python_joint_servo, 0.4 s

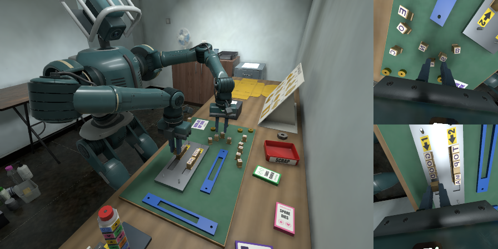R joints 105 34 -112 111 -82 74 -18, 412 -117 87, 0 0 -100, 100 2 0, 16. L joints 100 25 -112 84 -79 74 -18, 517 118 71, 0 0 -100, -96 -29 0, 26. Torso joints 339. Base. Camera 697 -571 511, -40 77 -51, 89 45 -2
right.servo_j([1.836, 0.599, -1.947, 1.933, -1.437, 1.284, -0.315])
right.gripper.move(0.016)
left.servo_j([1.748, 0.443, -1.948, 1.464, -1.372, 1.291, -0.311])
left.gripper.move(0.026)
torso.move(0.339)
base.move(0.000, 0.000, 0.000)

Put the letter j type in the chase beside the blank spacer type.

right.servo_j([1.834, 0.598, -1.947, 1.933, -1.439, 1.282, -0.316])
right.gripper.move(0.000)
left.servo_j([1.742, 0.463, -1.950, 1.445, -1.374, 1.292, -0.333])
